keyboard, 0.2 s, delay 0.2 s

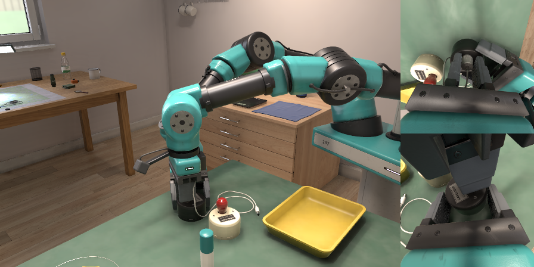R -36 447 701, 9 36 -93, -100 0 -10, 69. L -47 410 677, 0 100 2, -29 -2 96, 23. Camera 474, -1 36 93, 100 3 0

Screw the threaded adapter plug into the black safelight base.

R> x13 L> r4 z7
